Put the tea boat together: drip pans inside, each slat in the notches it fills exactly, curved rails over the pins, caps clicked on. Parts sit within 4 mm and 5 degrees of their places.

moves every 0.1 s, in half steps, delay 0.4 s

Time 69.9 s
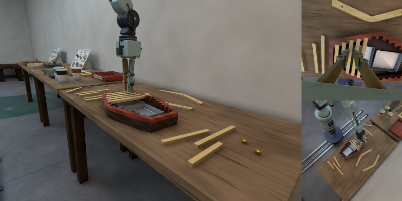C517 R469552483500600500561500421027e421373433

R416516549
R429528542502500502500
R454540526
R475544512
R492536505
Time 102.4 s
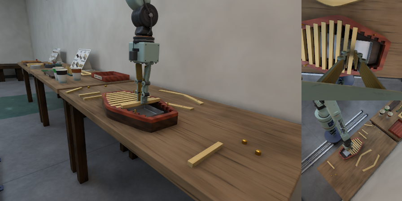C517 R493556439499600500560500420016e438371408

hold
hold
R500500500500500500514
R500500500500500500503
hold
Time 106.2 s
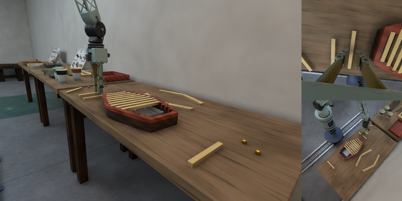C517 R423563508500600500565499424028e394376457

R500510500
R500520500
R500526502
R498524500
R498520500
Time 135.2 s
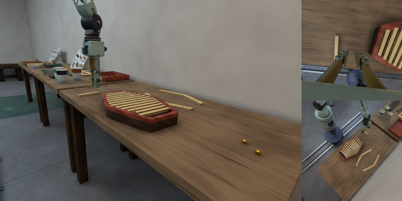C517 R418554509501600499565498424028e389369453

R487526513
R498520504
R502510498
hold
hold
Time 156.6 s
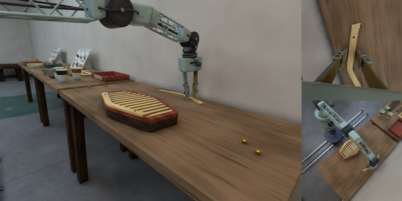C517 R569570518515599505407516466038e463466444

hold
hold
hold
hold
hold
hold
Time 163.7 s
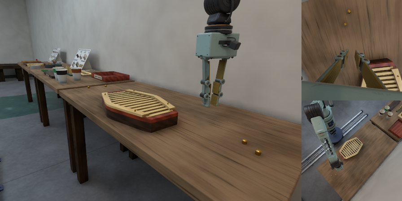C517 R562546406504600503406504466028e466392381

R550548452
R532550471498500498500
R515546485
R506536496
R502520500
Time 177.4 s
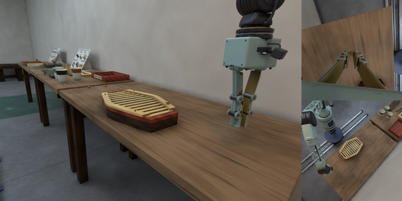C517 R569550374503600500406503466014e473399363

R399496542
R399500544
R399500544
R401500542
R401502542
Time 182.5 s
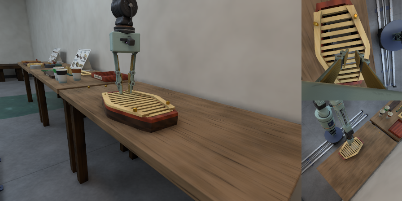C517 R471546448501600499406501466029e422360412

R457502606
R457502606
R457500606
R456500604
R457502606
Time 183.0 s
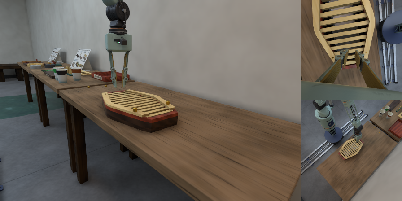C517 R460545477501600498406500466029e413363428

R457502606
R456500604
R456502604
R457502606
R457502606
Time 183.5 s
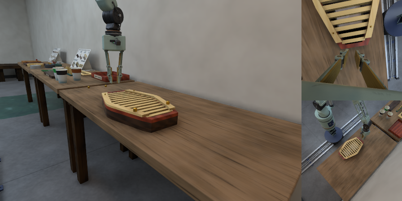C517 R448545506501600498406500466029e404370444

R459502606
R458504604
R458506604
R456508604
R458512604
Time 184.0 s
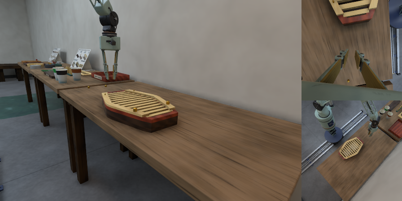C517 R436545534500600498406500466029e395379459

R459516606
R459522606
R460528600
R465538589
R470546577
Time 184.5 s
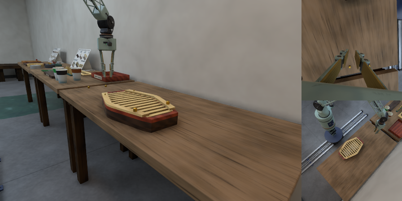C517 R425547563500600498406500466029e387392474

R480550552
R490548529
R499536512
R502524502
R502510498
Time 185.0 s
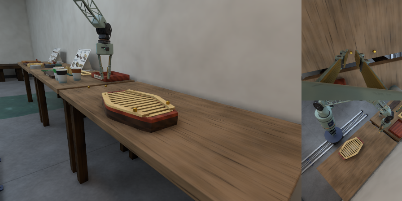C517 R415556586500600498406499466029e381414489

hold
hold
hold
hold
R500514500
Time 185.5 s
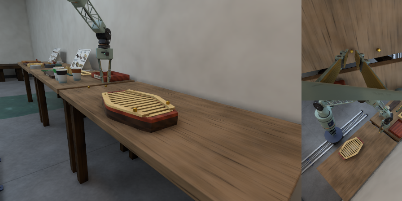C517 R414563589500600500406500466029e381421492

R500526500
R500534500
R500528500
R500522500
R500516500
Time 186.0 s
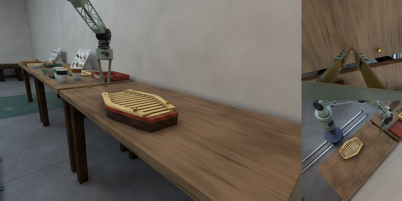C517 R414565588500600500406500466029e381421492

hold
R500502500
hold
R500500500500500500471
hold
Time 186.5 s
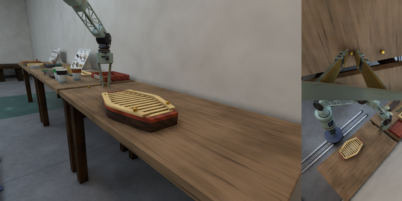C517 R414571589500600500406500466029e382425493

hold
hold
hold
hold
hold
hold
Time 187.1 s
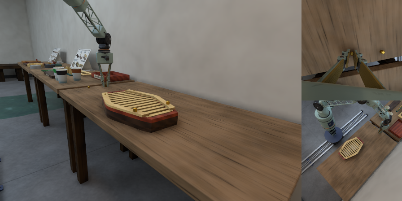C517 R414571589500600500406500466015e382425493

R500484500
R502466498
R511440483
R523426466
R538426445
R550438428
R559458415
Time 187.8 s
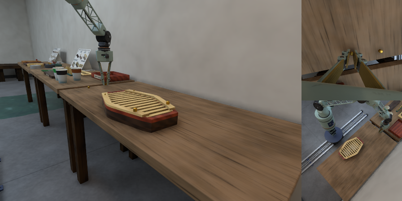C517 R414566588501600501406501466014e381422492

R561466411
R563478409
R565486408
R565490406
R563494407
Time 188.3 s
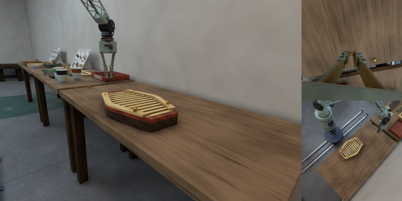C517 R425551573501600502406501466014e387401480

R565496406
R565498408
R565500408
R565502408
R565500406
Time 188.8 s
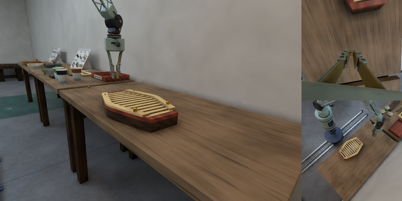C517 R443547545500600502406501466014e397388466

R563500407
R563502409
R563502411
R557504417
R550506426
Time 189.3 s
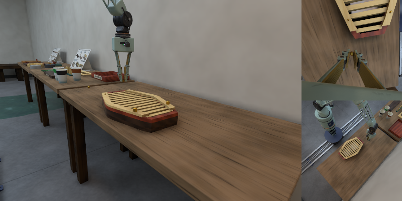C517 R461547520500600501406500466014e409381452

R539510441
R529512458
R514514479
R505516494
hold
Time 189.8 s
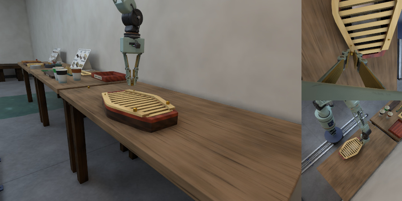C517 R476548498500600501406500466014e419377440

R500504502
hold
hold
hold
hold
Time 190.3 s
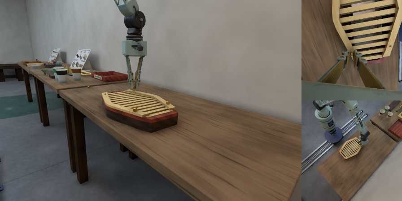C517 R479551494500600500406500466014e423379438

R500508500
R500514500
R500520500
R500518498
R500516500
R500512500
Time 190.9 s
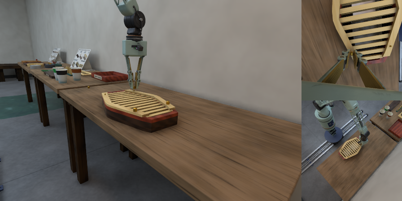C517 R479551494500600500406500466014e423379438

hold
hold
R500504500
R500498500
hold
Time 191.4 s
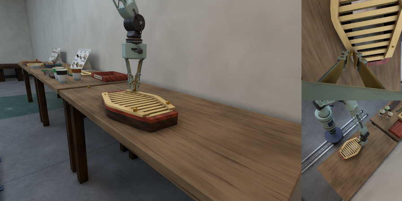C517 R479555494500600500406500466014e424381439

hold
R502498500500500500514
R502498500500500500511
hold
hold
hold
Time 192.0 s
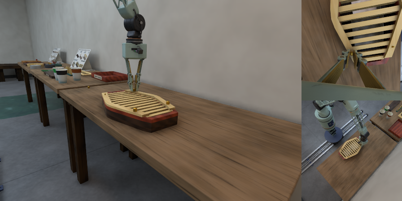C517 R479555494500600500406500466014e424381439

hold
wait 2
R498486500
R494472504
R474466522
R449472542500500500503
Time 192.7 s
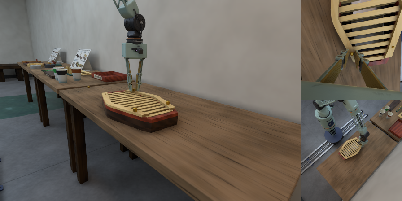C517 R479554494500600500406500466025e424381439

R429480558
R421486567
R420492571
R419496569
R417496567
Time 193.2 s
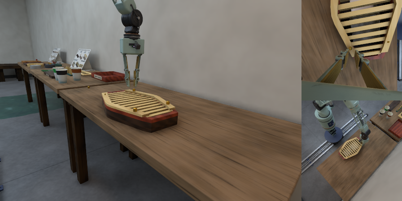C517 R475549497500600501406500466025e419377440

R417498567
R419500569
R419500569
R419500569
R419500567
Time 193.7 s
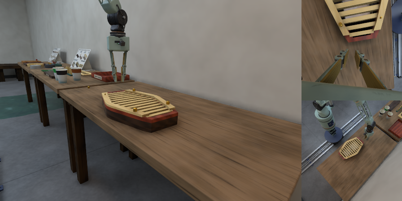C517 R454546515501600500406501466028e404375450

R419502567
R417504569
R417506569
R419508569
R419510567
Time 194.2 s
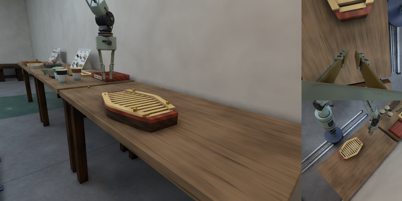C517 R431545534501600499406501466028e390378461

R419516567
R421522567
R425528562
R436536553
R447544544
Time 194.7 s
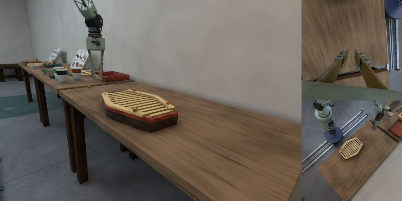C517 R407547554501600499406501466028e377384472

R466546529
R483544513
R496532504
R500520502
R500510500
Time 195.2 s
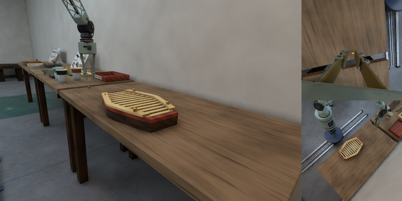C517 R388555570501600499406500466028e366395483

hold
hold
hold
hold
R500514500
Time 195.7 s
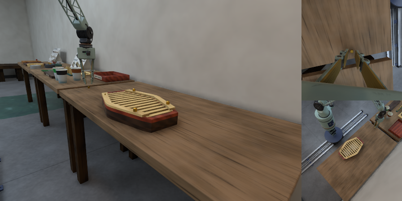C517 R386563572500600500406500466028e365400486

R500526500
R502534500
R502528500
R500522500
R498516500
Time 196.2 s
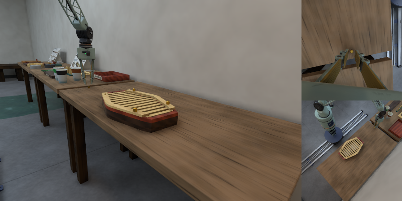C517 R386564572500600500406500466028e365400486

hold
hold
R500500500500500500471
hold
hold
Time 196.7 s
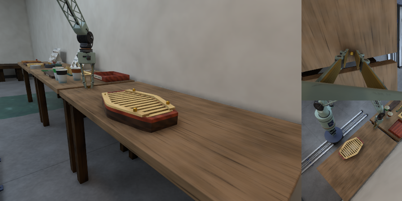C517 R386571572500600500406500466028e366405489

hold
hold
hold
hold
hold
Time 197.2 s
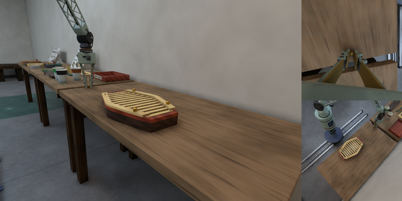C517 R386571572500600500406500466015e366405489

R500486500
R502470496
R509444483
R517430468
R530426447
R540440430
R547456416
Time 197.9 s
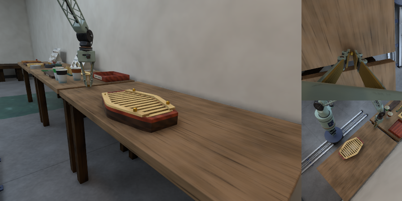C517 R386567571500600501406501466014e366403487

R549466410
R551476410
R553482407
R553488407
R552492405
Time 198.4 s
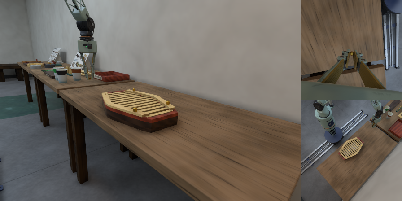C517 R396551554500600502406501466014e370384474

R552496405
R552498405
R552500405
R553500407
R552500405
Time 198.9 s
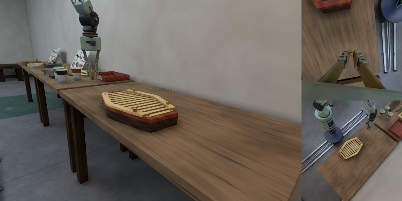C517 R410547529500600502406501466014e379371460

R552502405
R552502405
R550502406
R551502408
R551502410
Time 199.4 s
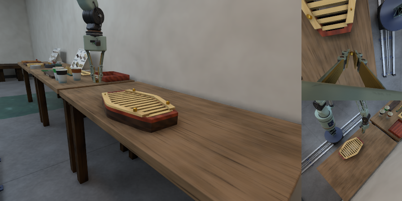C517 R424547503500600502406500466014e389364447

R547504418
R540508426
R533510443
R525514460
R512516479
